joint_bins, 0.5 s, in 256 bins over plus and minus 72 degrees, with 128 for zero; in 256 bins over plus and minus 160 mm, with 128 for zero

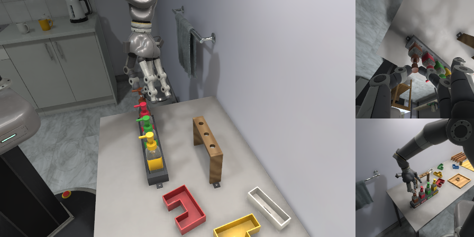R joints -85 33 -16 96 -18 78 46, 232 475 190, -1 -25 -97, 100 -1 0, 14, tips 0 -19 175, 30 102 174, 0 18 177, -30 96 176. Torso joints 703. Base. Camera 770 63 578, -53 57 -63, 77 63 -7

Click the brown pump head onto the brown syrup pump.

129 131 129 129 130 124 129 0 128 128 128 128 128 128 128 128 128 128 128 128 128 128 128 128
